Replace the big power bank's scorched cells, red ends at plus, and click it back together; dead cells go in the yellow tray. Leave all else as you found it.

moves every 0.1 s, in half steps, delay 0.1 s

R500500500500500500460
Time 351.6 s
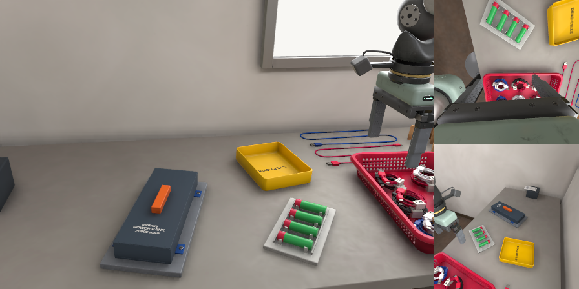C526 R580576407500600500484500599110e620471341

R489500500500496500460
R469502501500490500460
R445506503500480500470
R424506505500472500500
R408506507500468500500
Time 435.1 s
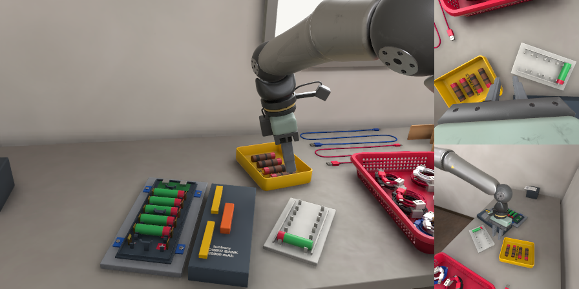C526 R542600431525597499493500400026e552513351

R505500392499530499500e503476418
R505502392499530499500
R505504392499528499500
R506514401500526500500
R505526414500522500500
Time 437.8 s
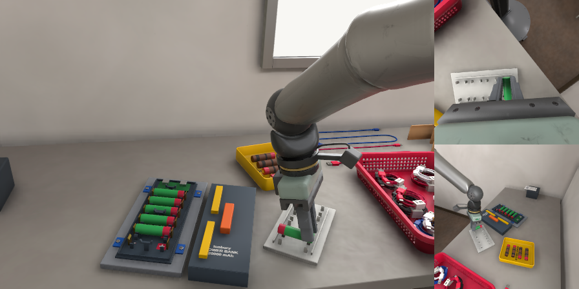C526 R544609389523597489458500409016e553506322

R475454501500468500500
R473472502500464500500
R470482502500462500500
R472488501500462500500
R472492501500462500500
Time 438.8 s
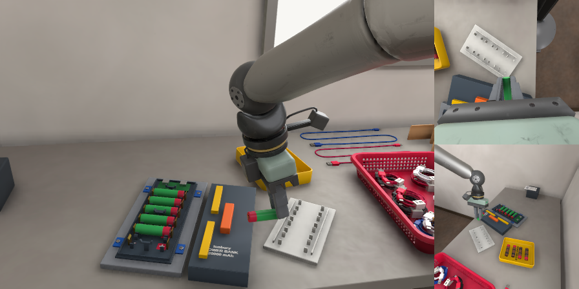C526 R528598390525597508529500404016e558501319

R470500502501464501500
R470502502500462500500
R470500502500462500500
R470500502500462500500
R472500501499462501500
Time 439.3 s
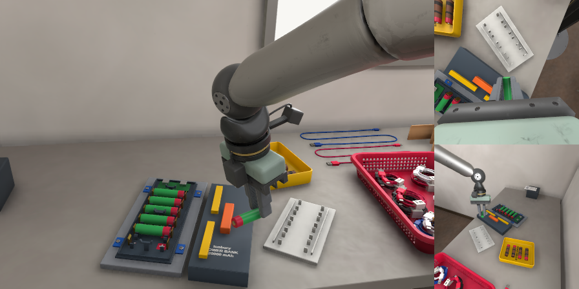C526 R520598391521596516561500421016e559500319

R470500499499464501500
R469498501501464501500
R469500501500462500500
R470500502500462500500
R470500502500464500500
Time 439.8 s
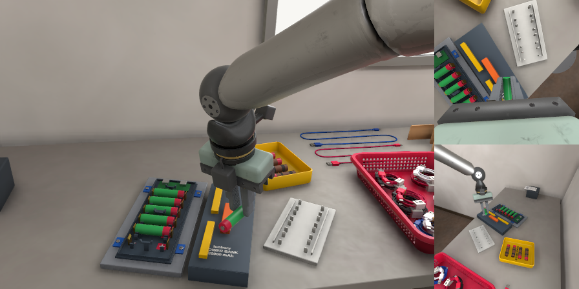C526 R512598391514597521583500445016e559499320

R469498498500462500500
R470500499500462500500
R470500499500464500500
R469500501500464500500
R469500501499462501500
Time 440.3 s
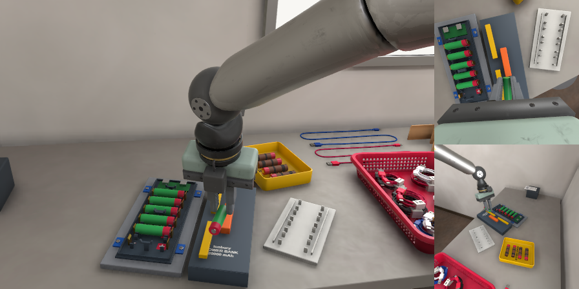C526 R503598391505597526598500481016e560499324

R470500499499462501500
R470500499500462500500
R469500498501462501500
R469498498501464501500
R469498498500464500500
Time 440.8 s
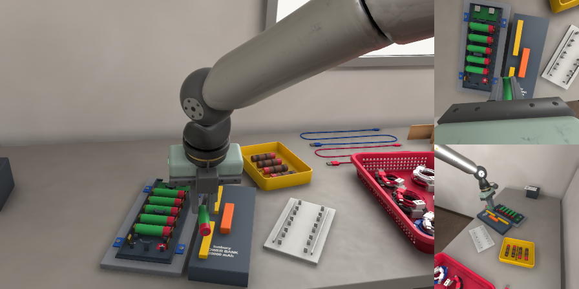C526 R494598391495596526598500517016e561498328

R470500499499462499500
R470500499500462500500
R470500499499462501500
R469500498500464500500
R470500499500464500500
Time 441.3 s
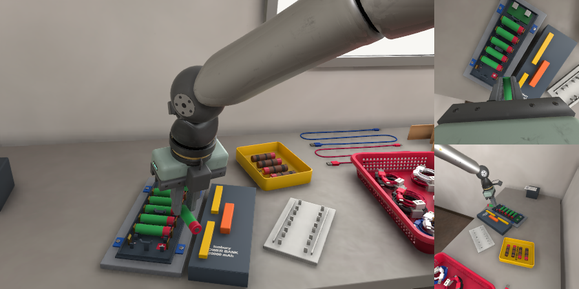C526 R486598391487597522586500551016e561498334

R470500497500462500500
R470500499499462501500
R470500497500462500500
R470500497500464500500
R470502497500464500500
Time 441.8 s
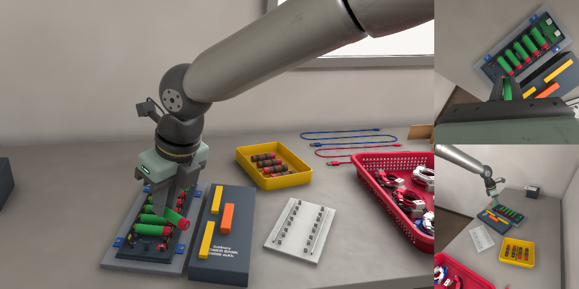C526 R478598390480597516562500578016e560500342

R472502498499462501500
R472502498499462501500
R472504498500464500500
R470508497500464500500
R473512497500464500500
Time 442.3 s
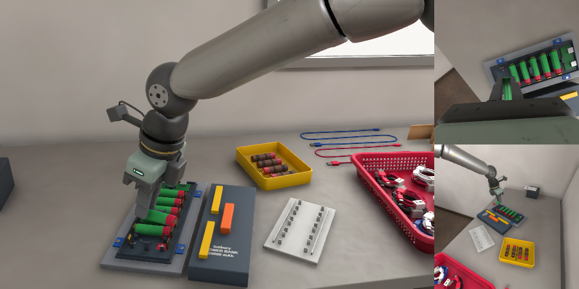C526 R469599389476597507530500595016e558505350

R477518498500468500500
R484528499501480501500
R493530499501492501500
R500520500500498500500
R500506500
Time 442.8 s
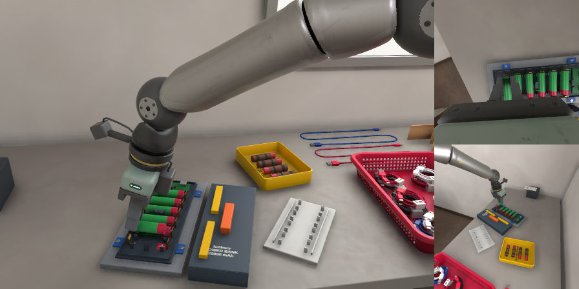C526 R466606389474597504514500599016e556509354

hold
hold
R499510499
R499518499500498500500
R499520499
R501516499
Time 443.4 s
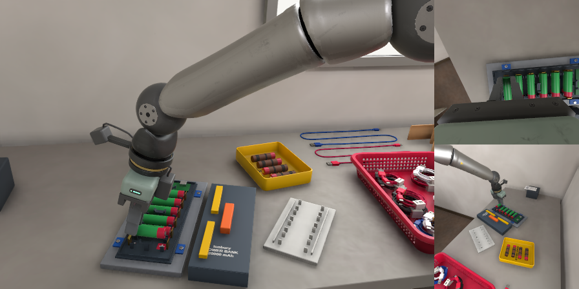C526 R466608388474597504514500599016e555510354

R501512499
R499510499500500500510
R499506501500500500506
hold
hold
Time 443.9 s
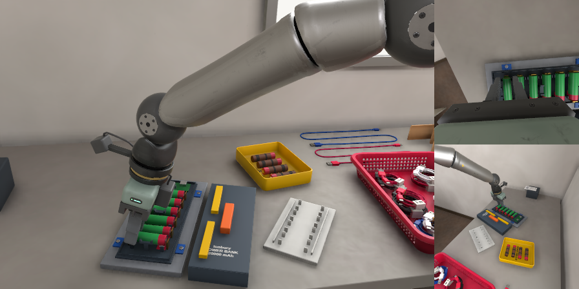C526 R466611388474597503513500599023e554512354

hold
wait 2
R504488498
R508478497500500500478
R517480497
R523494497
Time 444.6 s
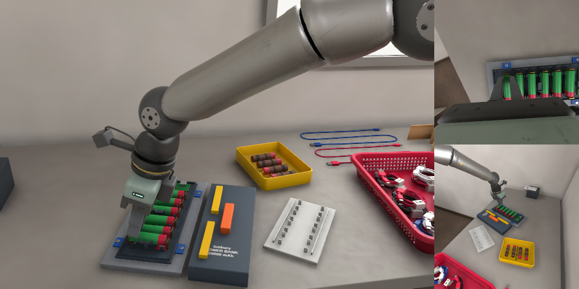C526 R468607388474597504513500599000e556509354

R517504500
R508512500
R503518500
R501518499
R501524499
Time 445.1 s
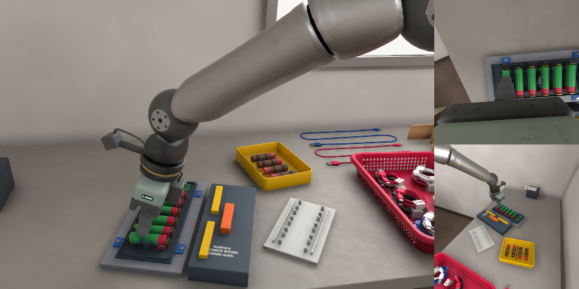C526 R470609388474596504513500599000e557507354

R501526499
R501520499
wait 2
R501498499
R503478500499502499500
R508458500500514497500
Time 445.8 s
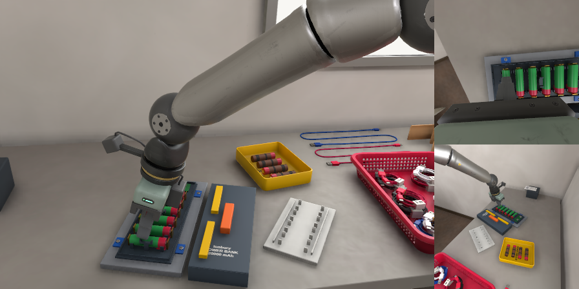C526 R470610388474597503514500599000e557507354

R516452501498526496500
R520466499497534494500
R524482504498538493530
R524490501498538493500
R525494499497538494500
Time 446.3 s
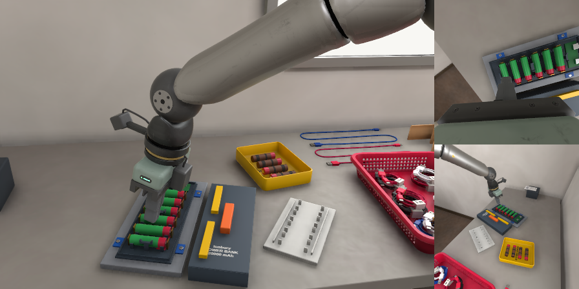C526 R475601388480598508541500591027e559502346

R524496501497538494500
R524496501497538494500
R523498499497538494500
R524498501496538496500
R525500499496536496500
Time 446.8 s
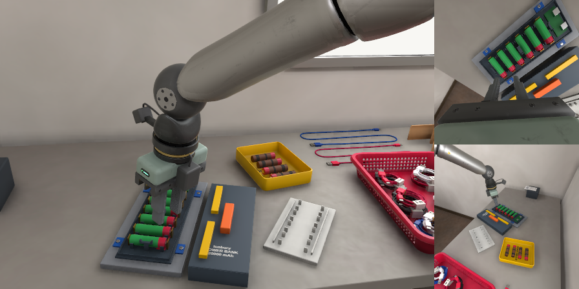C526 R482600388489599511571500571030e559501341

R524500498496536496500e497502480
R524502498494538495500
R524502498493538496500
R524500501494538497500
R523500497494538497500
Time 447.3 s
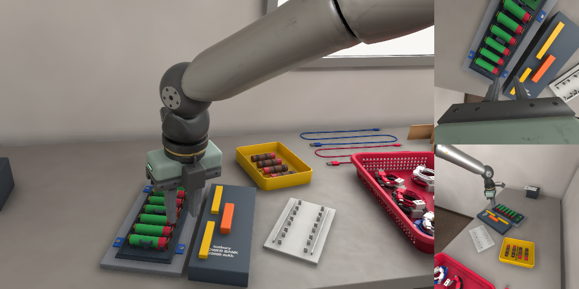C526 R488600388496600509590500544030e559501338

R523502497494538497500
R523502499496538499500
R523504499494536500500
R523504497493536499500
R523506499493536499500
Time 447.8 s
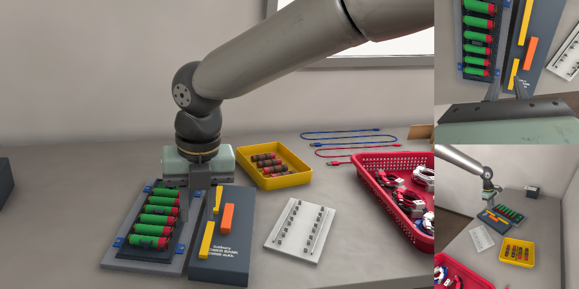C526 R495600387499600503600501506030e560500337

R518510498494532500500
R511520500497520500500
R504528498500508500500
R500520500500502500500
R500506500
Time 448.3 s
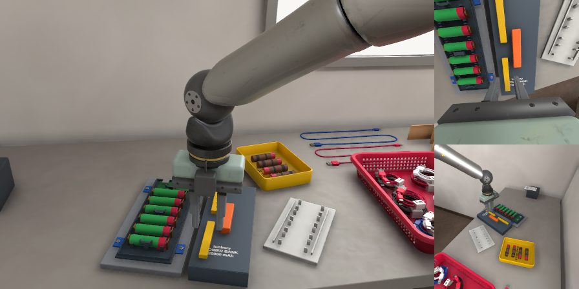C526 R499604387500600500599500485030e559501337

hold
hold
R500514500
R500526500
R499528499
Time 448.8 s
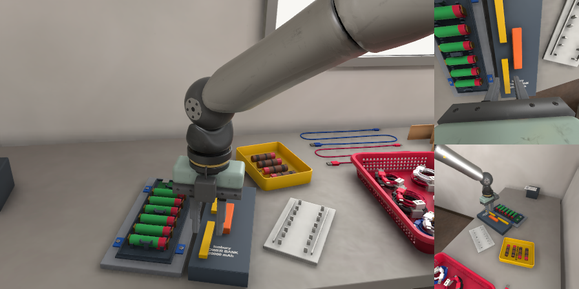C526 R498608387500600500599500485030e558502337

R500524500
R500516500
hold
hold
R500500500500500500470
hold
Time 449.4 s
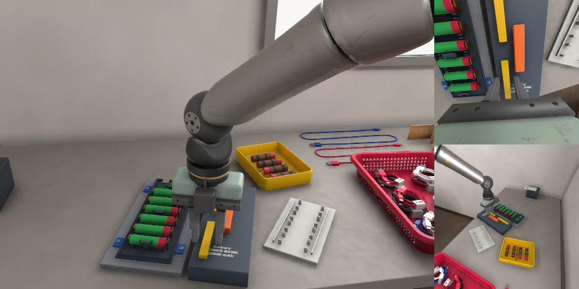C526 R498612387500600500599500485030e556504338

hold
hold
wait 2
R499482501
R494466503
R472458509
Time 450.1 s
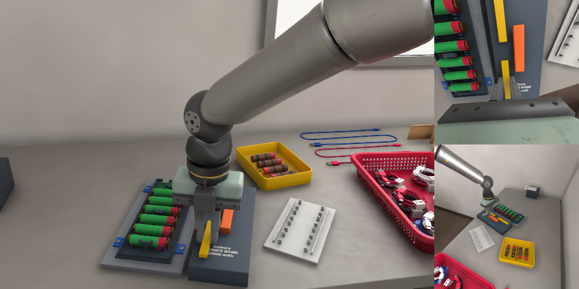C526 R498610387500600500599500485013e557503337

R445462517
R426478523
R417492526
R419506525500498500500
R430512522
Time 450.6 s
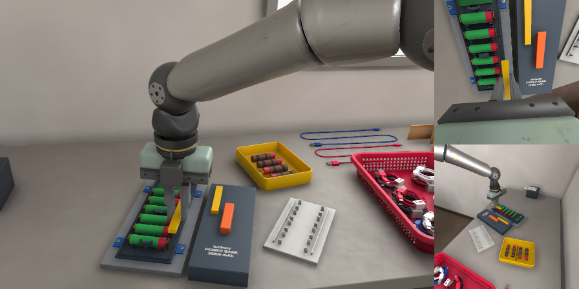C526 R481602392501600500599499485013e549516344

R459522514
R487526505
R499516501
hold
hold
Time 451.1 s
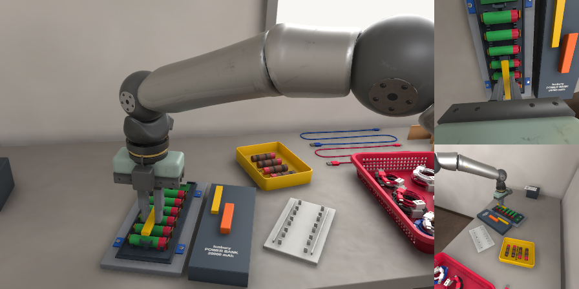C526 R473607395500600500599500486013e545523347

hold
R500508500
R500518500
R500520500
R500516500
R500514500
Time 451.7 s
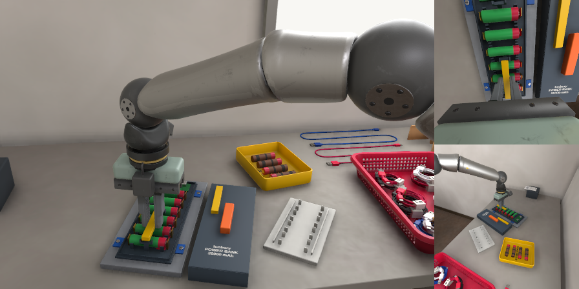C526 R473610395500600500599500486013e545524347

R500518500499500501500
R500526500
R500530500
R500530500
hold
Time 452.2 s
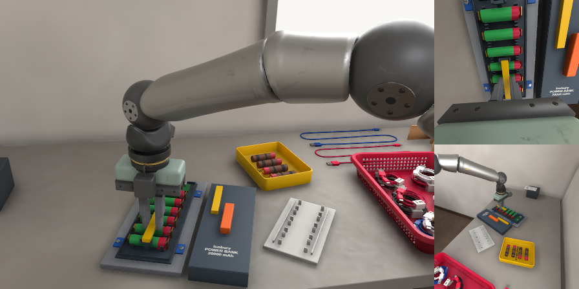C526 R473611395499600500599501486013e545524347

hold
R499516499
R499502499501500499517
R500500500
hold
hold
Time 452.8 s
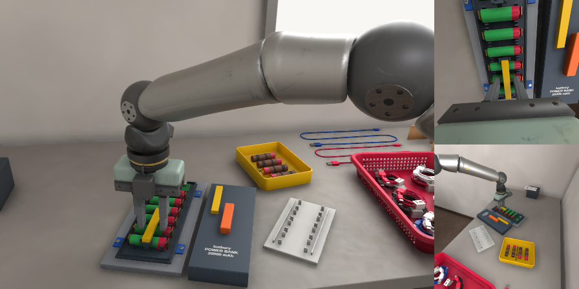C526 R473611395500600500599500486030e545524347

hold
hold
R500482500
R503462503
R522450515
R543454533
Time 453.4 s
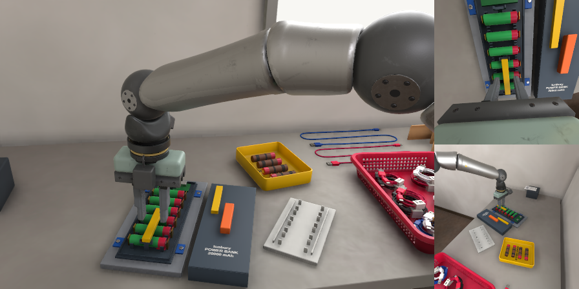C526 R475604396500600501599500486030e547520347

R561466549
R571484556499498499500
R575496560
R577502559
R570510555
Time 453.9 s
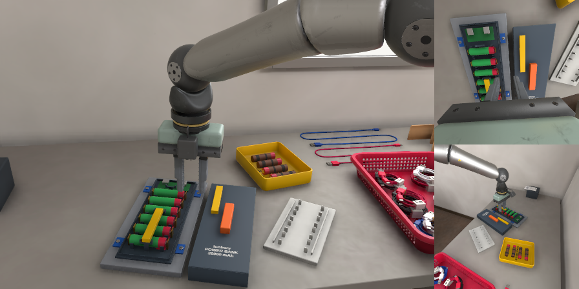C526 R495599411500600500599500487030e556509352

R559518545500498500500
R535526527
R513528510500500500500
R500520500
hold
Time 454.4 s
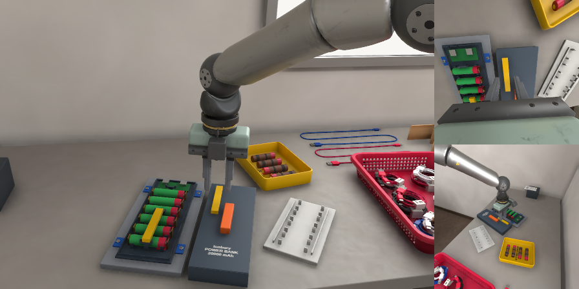C526 R503605418500600500599500488030e557509356

hold
R499514499
R500526500
R500530500
R500524500
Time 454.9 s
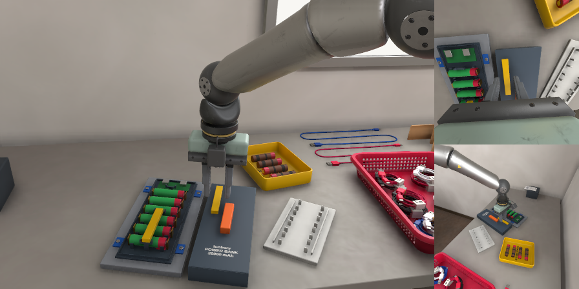C526 R503610418500600500599500488030e556510357

R500514500
R500504500
hold
R500500500500500500470
hold
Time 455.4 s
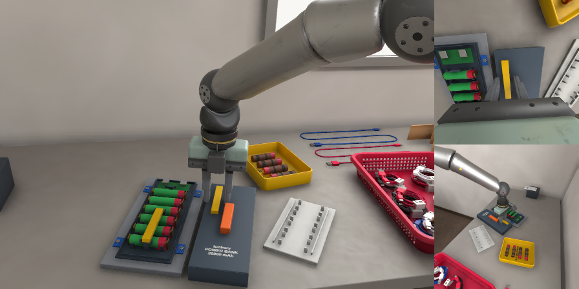C526 R503611418500600500599500488015e556511357

hold
hold
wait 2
R497484500
R492466500
R470458499
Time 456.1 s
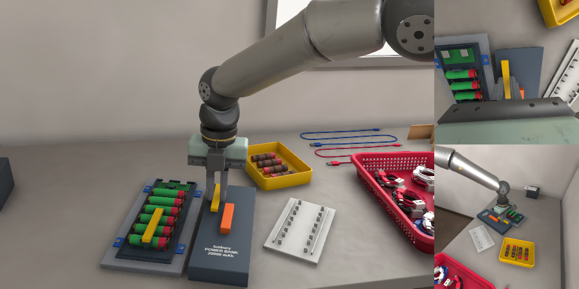C526 R502609418500600500599500488013e556511357

R446462502500502500500
R425476504
R414492504
R415506502
R426514502
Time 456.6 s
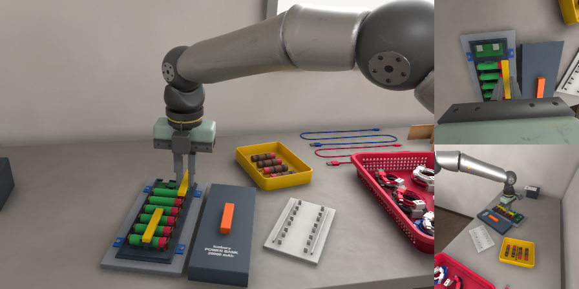C526 R482603418500600500599500487013e549524361

R458522501
R486526500
R499516499
hold
hold
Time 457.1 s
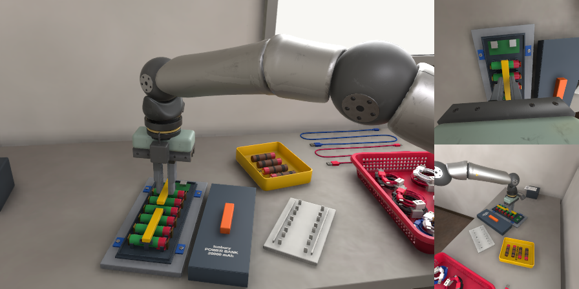C526 R477607418500600500599500487013e547532364

hold
R500508500500502500500
R500516500
R500518500
R500516500
R500514500
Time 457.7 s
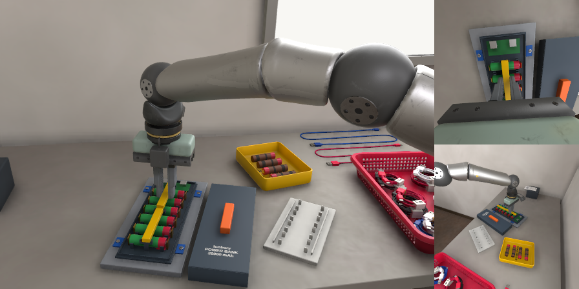C526 R477610418500600500599500486013e546533364

R501518501501500499500
R501524501
R501528501
R500528503
hold
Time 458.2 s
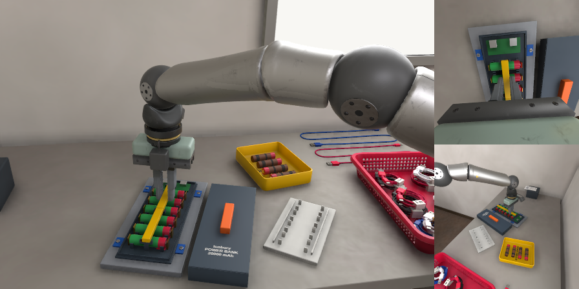C526 R477610418500600500599500486013e546533363

hold
R500514503
R500502503499500499517
R500498503
hold
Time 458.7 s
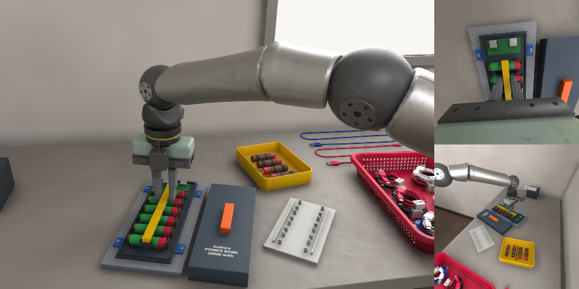C526 R477610418500600500599500486030e546534364

hold
hold
hold
R501484499
R506464497
R522450488
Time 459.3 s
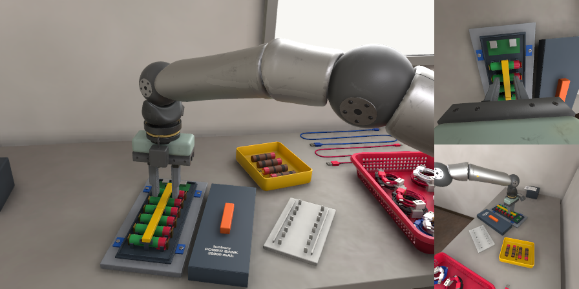C526 R477607418500600500599500486030e547531363

R540448478501500501510e520420456
R563460466
R577480457500502500500
R584494455
R582502454
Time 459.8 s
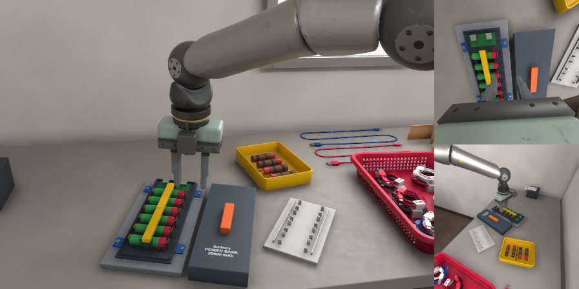C526 R494598408499600500599501485040e556507350

R575510458
R564518464
R538526481
R511528494
R500520500
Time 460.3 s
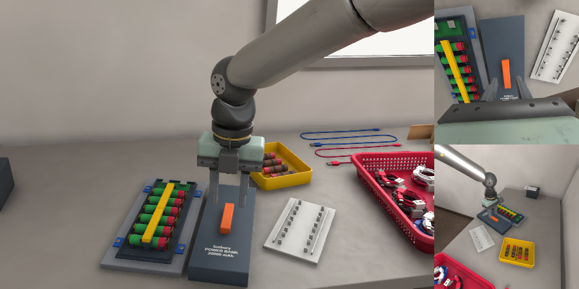C526 R508603401500600500599500485040e562499344

hold
R500500500
hold
R500502500
R500516500
R500530500
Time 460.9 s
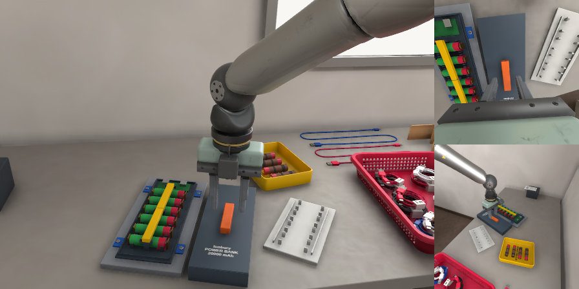C526 R508606401500600500599500485040e561500345

R500532500
R499526499
R500516500
hold
hold
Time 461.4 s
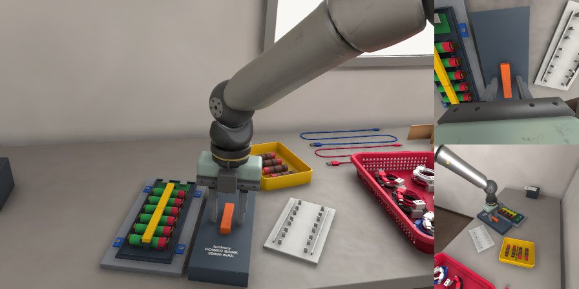C526 R508611401500600500599500485040e559502346

R500500500500500500460
hold
hold
hold
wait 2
R500484500
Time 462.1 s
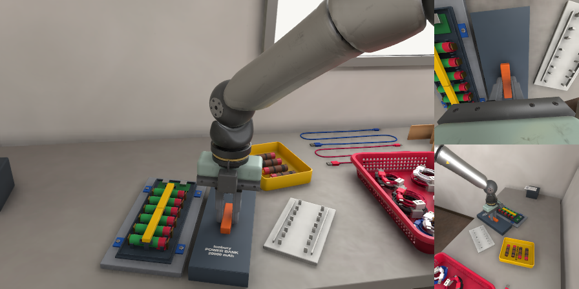C526 R508611401500600500599500485017e559502346

R497464500
R490442502
R479432505
R454446514
R427468522
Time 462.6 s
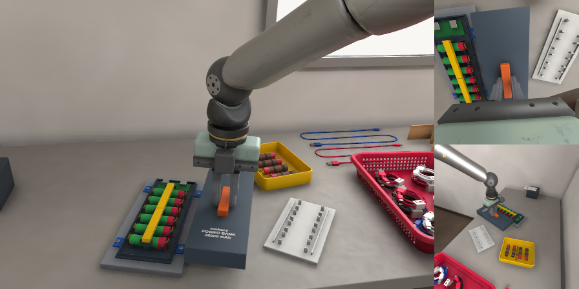C526 R504598402500600500599500485017e561500345

R413488525
R410496525
R417504524500498500500
R426508521
R448512514
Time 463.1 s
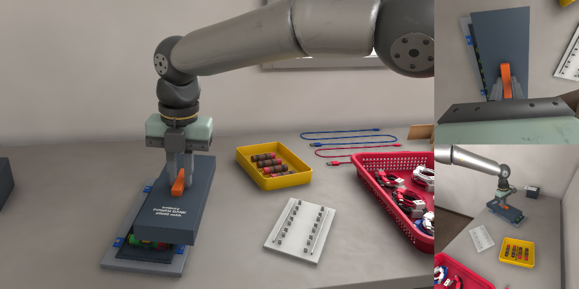C526 R481596408501600500599499486017e549520355

R472516509
R489510503
hold
hold
R500514500
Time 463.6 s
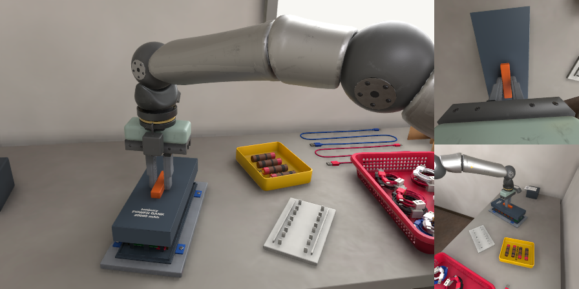C526 R476599410500600500599500486017e547525357

R499528499501500501500
R499532499
R499526499
R500522500
R500518500
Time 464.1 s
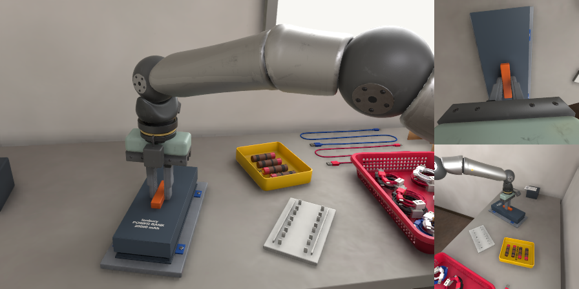C526 R475606410500600500599500486017e546527357

R500516500
R500518500
R500526500
R500530500
R500530500
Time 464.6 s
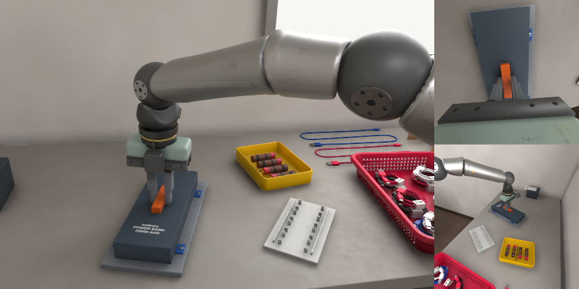C526 R476607410500600500599500486017e546528357

hold
hold
R500514500
R500502500500500500523
R500500500
R500498500
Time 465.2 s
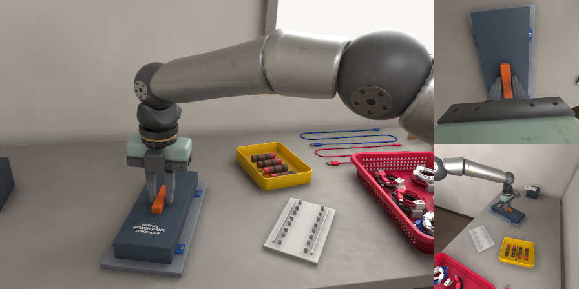C526 R476607410499600500599501486040e546528357

R500498500
hold
hold
R500484500
R501468499
R506448497
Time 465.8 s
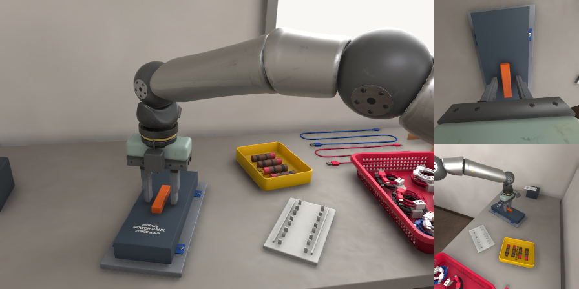C526 R476605410499600500599501486040e547526357

R513434493499500499520
R532432483
R549438475
R553448470
R549458475
